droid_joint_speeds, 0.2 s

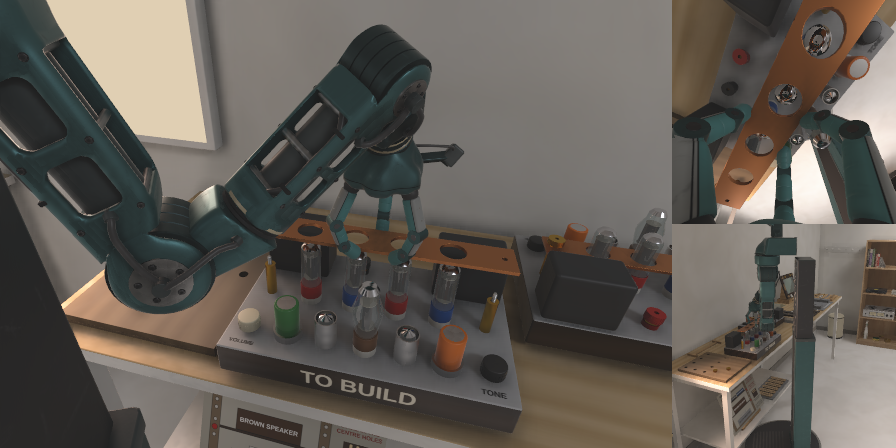R joints 85 13 121 36 -107 139, 171 -357 192, 0 0 -100, -90 43 0, 57, tips 0 -50 153, 25 15 151, -27 16 150. Torso joints 756. Base. Camera -251 -203 497, 83 -19 -52, -21 -98 2

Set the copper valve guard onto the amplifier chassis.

[0.00, -0.10, 0.00, -0.05, 0.14, -0.06, 0.72, 0.000, 0.000, 0.000, 0.000, 0.000, 0.000, 0.000, 0.000, 0.000, 0.000, 0.000, 0.000, 0.00]
